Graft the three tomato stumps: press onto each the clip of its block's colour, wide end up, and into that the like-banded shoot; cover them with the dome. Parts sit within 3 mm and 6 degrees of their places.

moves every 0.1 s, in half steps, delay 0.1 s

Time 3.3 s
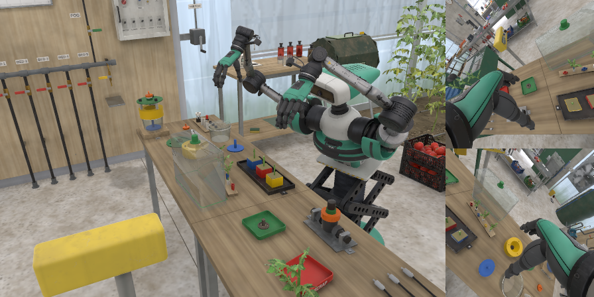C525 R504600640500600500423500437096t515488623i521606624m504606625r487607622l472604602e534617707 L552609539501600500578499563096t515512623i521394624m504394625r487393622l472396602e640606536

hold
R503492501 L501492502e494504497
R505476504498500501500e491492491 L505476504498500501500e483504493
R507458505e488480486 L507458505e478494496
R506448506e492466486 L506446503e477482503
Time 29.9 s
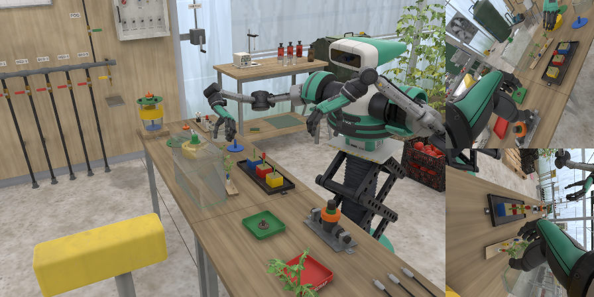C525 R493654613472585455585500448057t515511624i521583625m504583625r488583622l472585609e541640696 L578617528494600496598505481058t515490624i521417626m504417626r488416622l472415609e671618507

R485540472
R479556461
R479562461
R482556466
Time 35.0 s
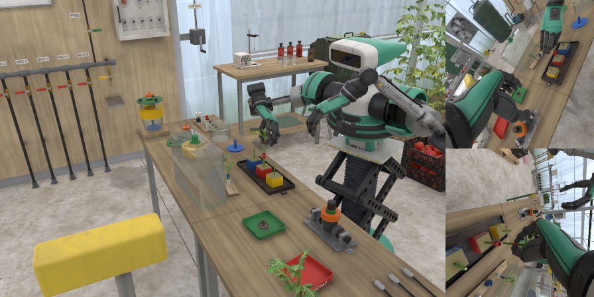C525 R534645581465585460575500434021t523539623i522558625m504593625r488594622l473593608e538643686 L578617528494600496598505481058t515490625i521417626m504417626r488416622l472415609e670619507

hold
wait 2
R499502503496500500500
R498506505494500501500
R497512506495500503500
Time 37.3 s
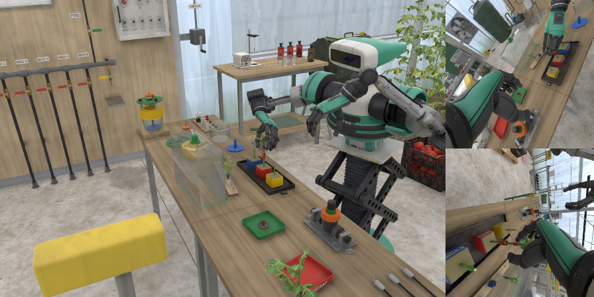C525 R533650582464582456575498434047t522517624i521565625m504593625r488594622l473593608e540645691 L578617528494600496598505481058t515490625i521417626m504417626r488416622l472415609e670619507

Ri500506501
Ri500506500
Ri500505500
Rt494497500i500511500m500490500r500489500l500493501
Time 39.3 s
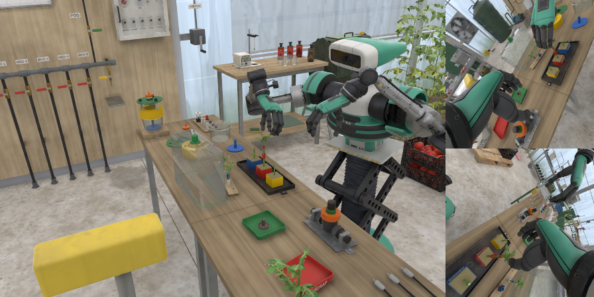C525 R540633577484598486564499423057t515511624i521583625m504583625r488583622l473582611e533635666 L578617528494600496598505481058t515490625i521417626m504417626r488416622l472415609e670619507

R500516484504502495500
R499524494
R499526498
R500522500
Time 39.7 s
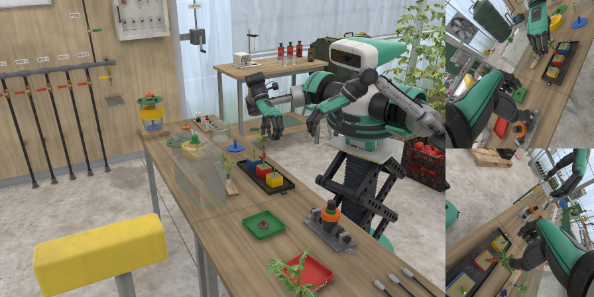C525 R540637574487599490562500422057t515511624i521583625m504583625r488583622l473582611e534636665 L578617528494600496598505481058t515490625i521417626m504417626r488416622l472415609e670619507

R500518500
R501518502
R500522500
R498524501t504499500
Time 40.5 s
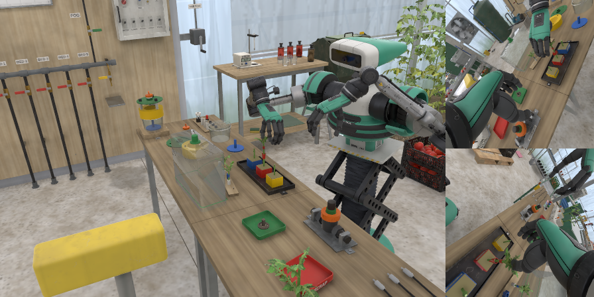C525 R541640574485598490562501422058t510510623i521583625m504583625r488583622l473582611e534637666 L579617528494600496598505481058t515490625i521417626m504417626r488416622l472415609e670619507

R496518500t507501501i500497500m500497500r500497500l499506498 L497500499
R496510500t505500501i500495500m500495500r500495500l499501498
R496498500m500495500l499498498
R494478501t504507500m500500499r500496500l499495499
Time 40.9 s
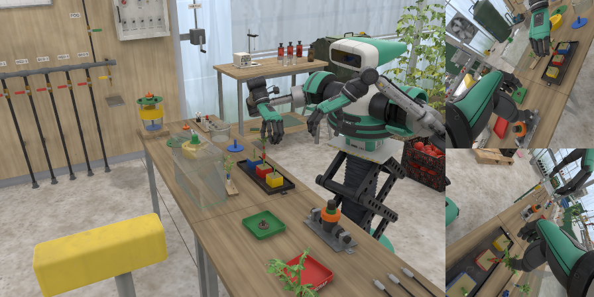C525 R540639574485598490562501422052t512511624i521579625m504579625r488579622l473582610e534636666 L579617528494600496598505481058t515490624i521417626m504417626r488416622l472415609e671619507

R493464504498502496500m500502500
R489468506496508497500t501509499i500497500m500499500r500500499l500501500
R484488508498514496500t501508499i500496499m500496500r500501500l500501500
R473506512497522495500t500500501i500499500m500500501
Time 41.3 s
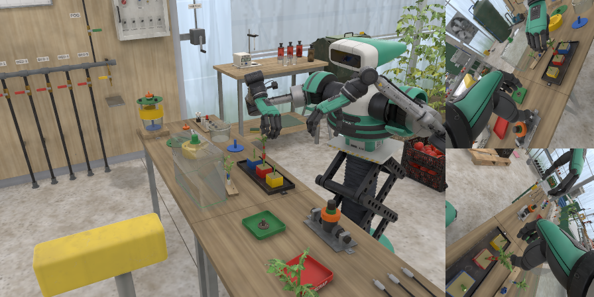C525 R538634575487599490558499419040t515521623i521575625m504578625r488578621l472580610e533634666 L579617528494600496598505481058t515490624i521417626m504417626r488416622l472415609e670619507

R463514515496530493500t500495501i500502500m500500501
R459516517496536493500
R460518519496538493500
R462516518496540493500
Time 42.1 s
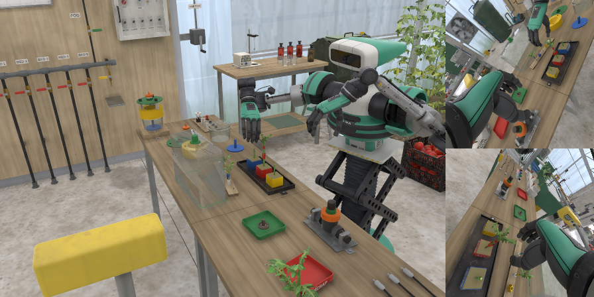C525 R522641582494599490508490401046t515516624i521577625m504578626r488578622l472580610e536637682 L578617528494600496598505481058t515490624i521417626m504417626r488416622l472415609e671618507

R467514515496538493500
R467514515496538493500
R467514515496538493500
R467514515496540493500
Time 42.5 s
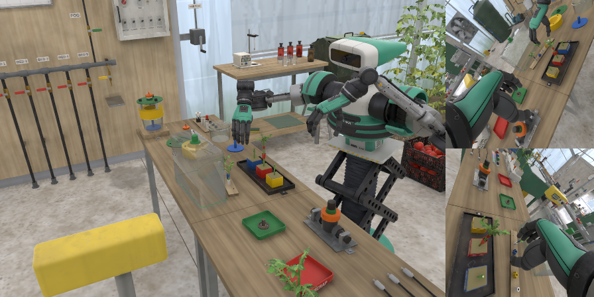C525 R515644585496599489479488403046t515516624i521577625m504578626r488578622l472580610e537637688 L578617528494600496598505481058t515490624i521417626m504417626r488416622l472415609e671618507

R469514514498540492500
R468514512498538492500
R466514513496538493500
R466514516496538493500
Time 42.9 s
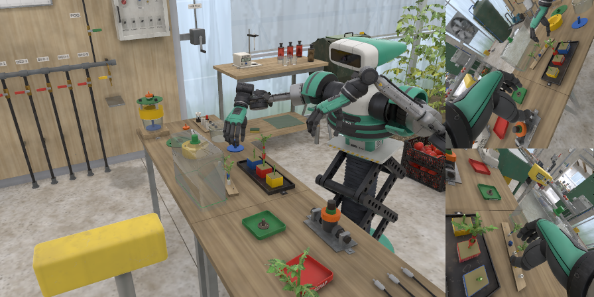C525 R508647588499599487452488413046t515516624i521577625m504578626r488578622l472580610e538637691 L578617528494600496598505481058t515490624i521417626m504417626r488416622l472415609e671618507

R466516516496538493500
R466516516495538491500
R464516517495538491500
R462516518498538492500
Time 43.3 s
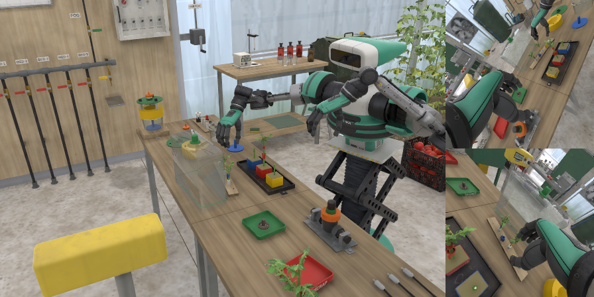C525 R501651591502599484429490431046t515516624i521577625m504578626r488578622l472580610e539638692 L578617528494600496598505481058t515490625i521417626m504417626r488416622l472415609e671618507

R462518518499536494500
R466516516497530495500
R469514514498524496500
R478508509499516498500
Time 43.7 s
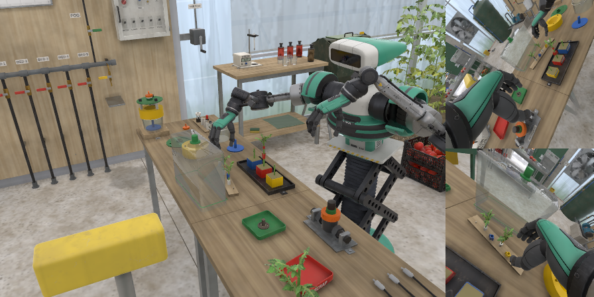C525 R493654595502598482414492449046t515516624i521577625m504578626r488578622l472580610e539638692 L578617528494600496598505481058t515490624i521417626m504417626r488416622l472415609e671618507

R487506505499510498500
hold
R498500501
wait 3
R503512501
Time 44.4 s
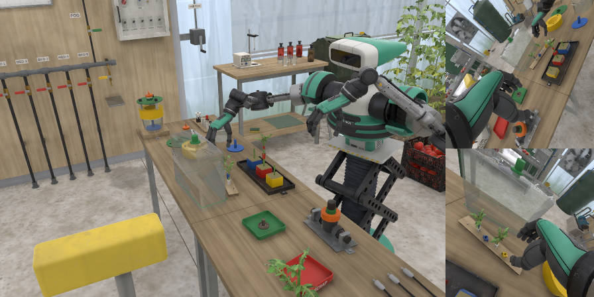C525 R491655595502598481412493453046t515516624i521577625m504578626r488578622l472580610e539639692 L578617528494600496598505481058t515490624i521417626m504417626r488416622l472415609e671618507

R504528500
R504552498e507506512
R505570497
R503576496
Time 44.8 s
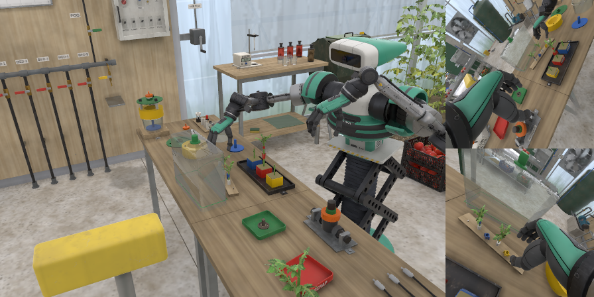C525 R492663595502598481412493453046t515516624i521577625m504578626r488578622l472580610e540640694 L578617528494600496598505481058t515490625i521417626m504417626r488416622l472415609e671618507

R503572496
R503552496
R501532497
R500514500
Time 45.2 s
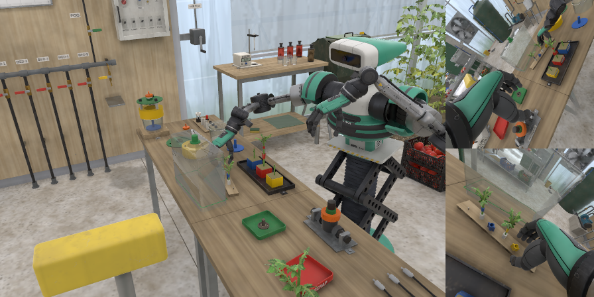C525 R492676594502598481412493453046t515516624i521577625m504578626r488578622l472580610e542644695 L578617528494600496598505481058t515490624i521417626m504417626r488416622l472415609e671618507

hold
R500498500
hold
hold
hold
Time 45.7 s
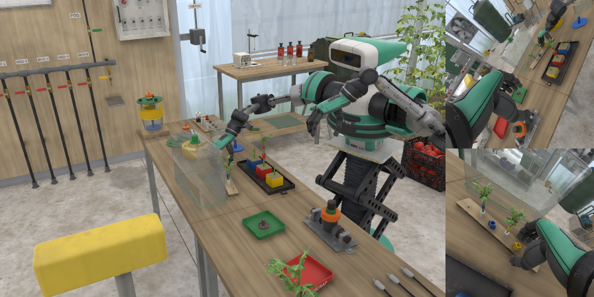C525 R492677594502598481412493453046t515516624i521577625m504578626r488578622l472580610e542644695 L578617528494600496598505481058t515490624i521417626m504417626r488416622l472415609e671618507

Rt500514500i501495501m500494501
Rt499513500i502495501m499495501
Rt499513500i502495501m499495501
Rt500509500i501495501m499494501
Ri500495501m500494500
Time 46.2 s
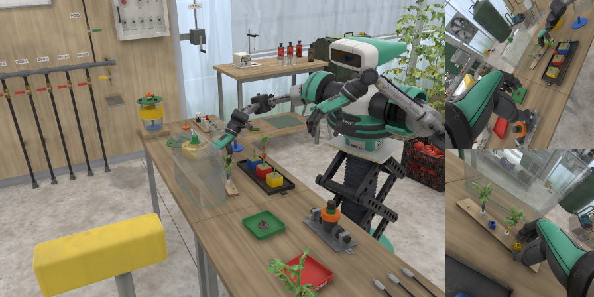C525 R492677594502598481412493453026t514530625i523572626m503572627r488578622l472580610e542644695 L578617528494600496598505481058t515490624i521417626m504417626r488416622l472415609e671618507

Ri499495500m500493499
Ri499494500m501492499
Ri499494500m501492499
Ri500493499m501492498
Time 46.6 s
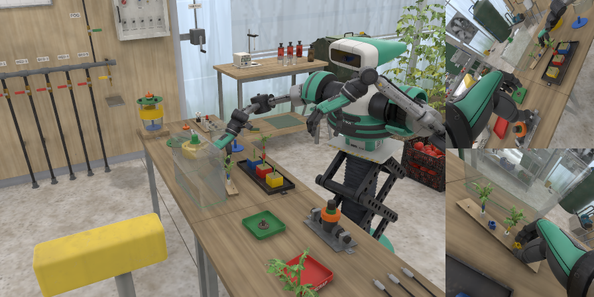C525 R492677594502598481412493453014t515535625i522565627m504563627r488578622l472580610e542644695 L578617528494600496598505481058t515490624i521417626m504417626r488416622l472415609e671618507

Ri500492498m500492498
Ri499491498m500493498
Ri499493498
Rt500502499i499493498
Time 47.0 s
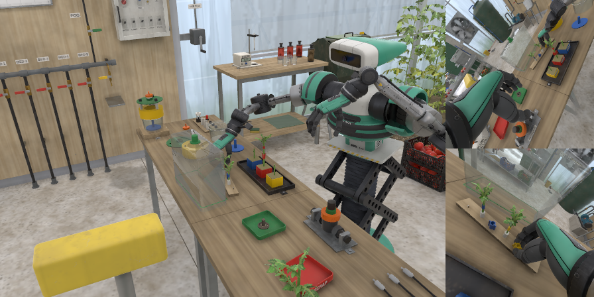C525 R492677594502598481412493453005t515534625i521556626m504553624r488578622l472580610e542644695 L578617528494600496598505481058t515490624i521417626m504417626r488416622l472415609e671618507

Rt501504498i499491497
Rt501506498
Rt502509497i500491496
Rt502513497i500490496
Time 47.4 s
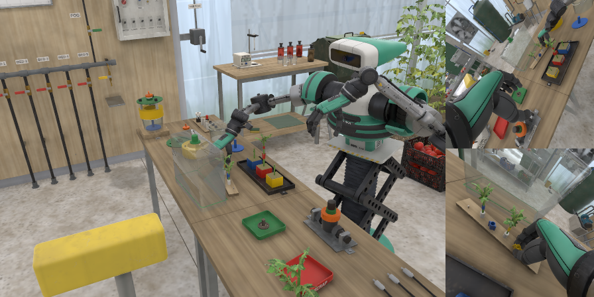C525 R492677594502598481412493453005t514533624i521554625m504552624r488578622l472580610e542644695 L578617528494600496598505481058t515490625i521417626m504417626r488416622l472415609e671618507

R500490500t503515496
R503476501
R510458506
R520444512
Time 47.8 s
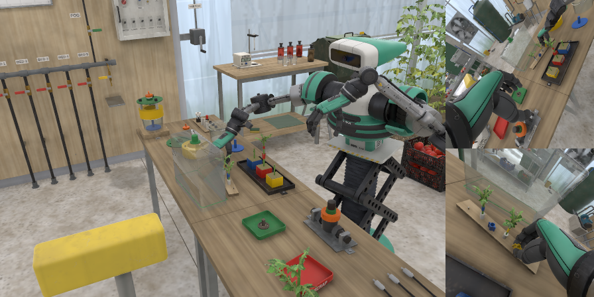C525 R493674594502598481412493453003t514535624i522554625m504553624r488578622l472580610e542643695 L578617528494600496598505481058t515490624i521417626m504417626r488416622l472415609e671618507

R528430515
R533422519
R535420520
R535418520
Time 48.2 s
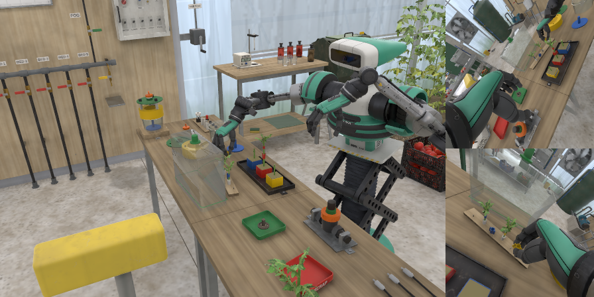C525 R499659598502598481412493453003t514535624i522554625m504553624r488578622l472580610e542638698 L578617528494600496598505481058t515490624i521417626m504417626r488416622l472415609e671618507

R535418520e498470508
R535418520
R539420513
R545424503502498499500
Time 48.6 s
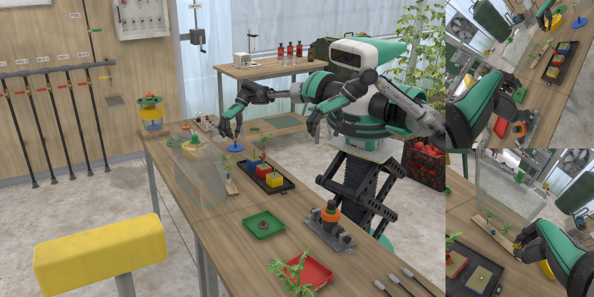C525 R506642602502598481412492453003t514535624i522554625m504553624r488578622l472580610e541632699 L578617528494600496598505481058t515490624i521417626m504417626r488416622l472415609e671618507

R553436481502492499500
R559448457504482498500
R561470431506474499500
R563488414509468500500
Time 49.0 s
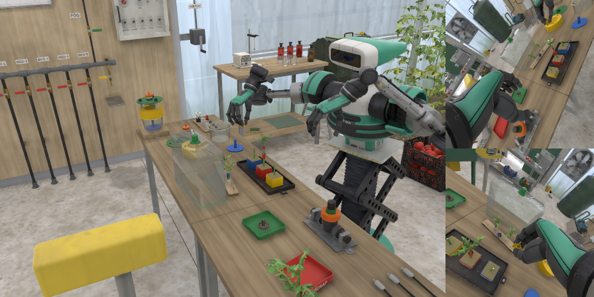C525 R518629596504599483417494445003t514535624i522554625m504553624r488578622l472580610e536631687 L578617528494600496598505481058t515490624i521417626m504417626r488416622l472415609e671618507

R564498407509464500500e481496408
R562500408509464500500
R561504411508464498500
R560510414506466499500
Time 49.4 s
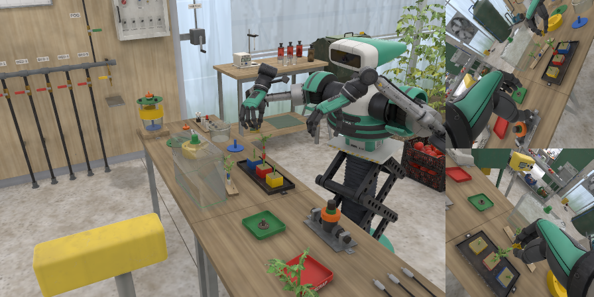C525 R531629577507599492433499425003t514535624i522554625m504553624r488578622l472580610e533630666 L578617528494600496598505481058t515490624i521417626m504417626r488416622l472415609e670619507

R552528427504474500500
R542546442503482501500
R526570464
R515584481
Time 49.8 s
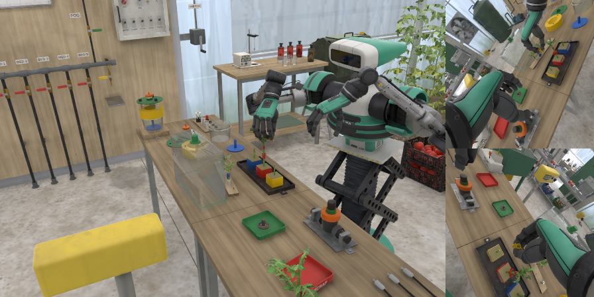C525 R541636563508600497448502415003t514535624i522554625m504553624r488578622l472580610e534634656 L579617528494600496598505481058t515490625i521417626m504417626r488416622l472415609e670619507

R504580495
R500562500
R500542500
R500526500e501506511
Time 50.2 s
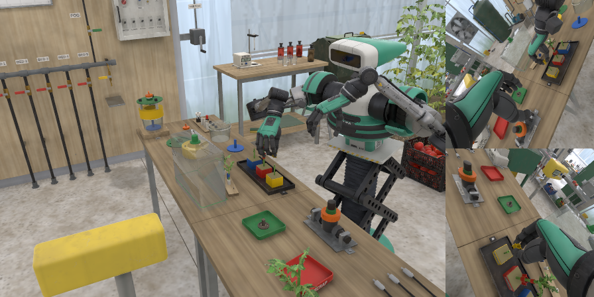C525 R542652561508600497447502415003t514535624i522554625m504553624r488578622l472580610e535641659 L578617528494600496598505481058t515490624i521417626m504417626r488416622l472415609e670619507

R500512500
hold
hold
hold
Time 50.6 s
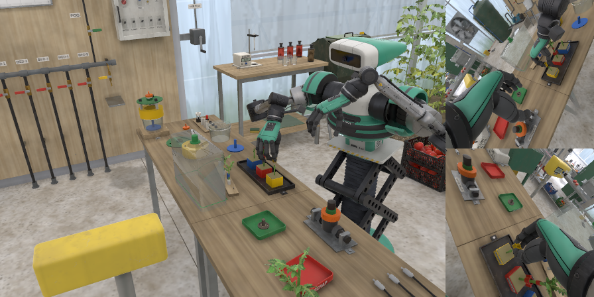C525 R542654561508600497447502415003t514535624i522554625m504553624r488578622l472580610e535641660 L578617528494600496598505481058t515490624i521417626m504417626r488416622l472415609e671618507

hold
R501502502499500498500
R502504504500500496500
R500508504498500492500
R497510504497500490500
R499514503498500492500
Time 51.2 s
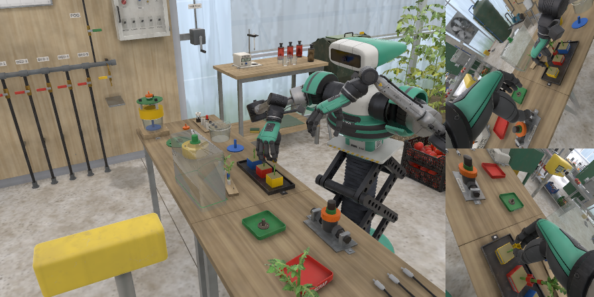C525 R542655562512599496447503415003t514535624i522554625m504553624r488578622l472580610e535642662 L578617528494600496598505481058t515490624i521417626m504417626r488416622l472415609e671618507

R499514503
R501514502
R500512500
hold
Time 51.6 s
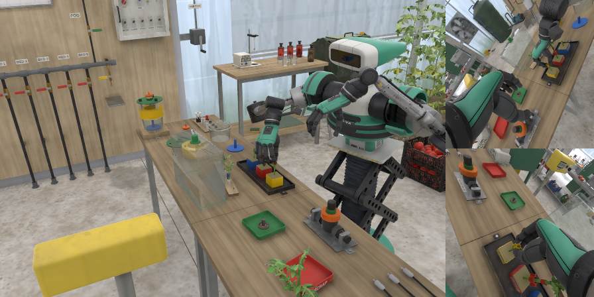C525 R542659562515599495447504415003t514535624i522554625m504553624r488578622l472580610e536644663 L578617528494600496598505481058t515490625i521417626m504417626r488416622l472415609e671618507

R500502500
hold
hold
R500502500t501500500i499498499
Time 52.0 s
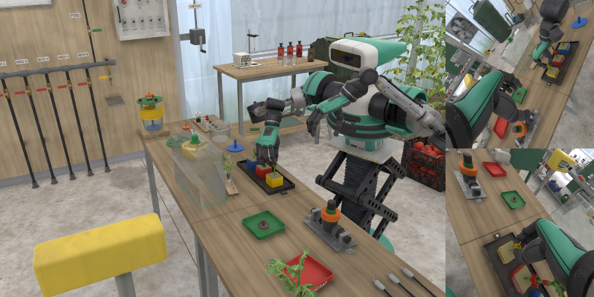C525 R542659562515599495447504415003t514535624i522554625m504553624r488578622l472580610e536644663 L578617528494600496598505481058t515490625i521417626m504417626r488416622l472415609e671618507

R501506502t501500500i500499500
Rt500500499i501500500m500501500r500501500
R502500504t500500499i500501500m500502500r500502500l500502500
R502496504501500502500t500499500i500502499m500503500r500503500l500503500
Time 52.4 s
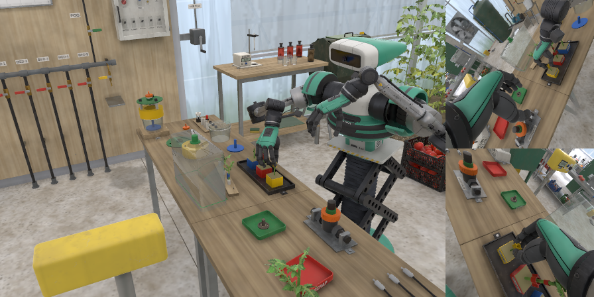C525 R543660562515599495447504415005t515534624i523555626m504553624r488579622l472580610e536644664 L578617528494600496598505481058t515490625i521417626m504417626r488416622l472415609e671618507

R503492501502500508500t500498500m500503500r500503500l500503500
R504486500501500515500t500494501i500507500m500508501r500505500l500506500
R504482500502500521500t500496500i499508500m500509501r500503500l500504500
R506484499503500523500r500501500l501501500
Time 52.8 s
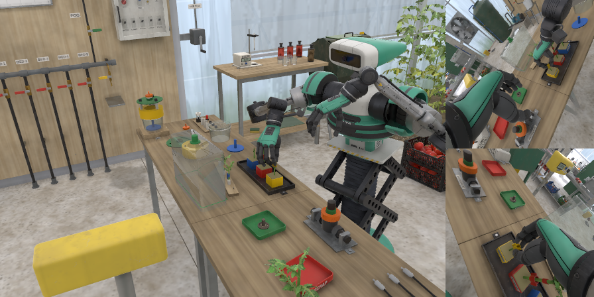C525 R543658562507600496447501415015t514530624i522561625m504560625r488583622l472587610e535642662 L578617528494600496598505481058t515490624i521417626m504417626r488416622l472415609e671618507

R506484499504502520500i499502500r500497500l501498500
R506490499503502514500r500496500l500500499
R504492498500500509500t501500500r500495500l500497499
R502496499r500496500l499498500
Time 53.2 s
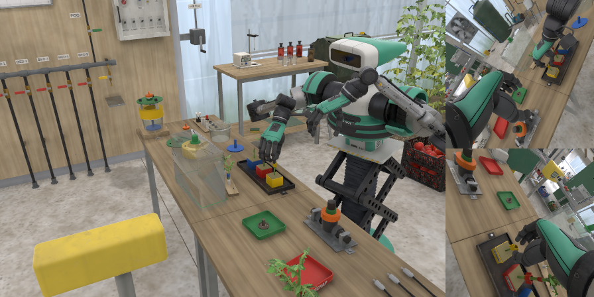C525 R543655562494600498447495416020t514529624i521565625m504564625r488581622l473586609e535640660 L578617528494600496598505481058t515490625i521417626m504417626r488416622l472415609e671618507

R500498500501500502500r500496500l500494500
Rr500496500l500494500
Rr500495500l500494500
Rt500506500i500492500m500493500
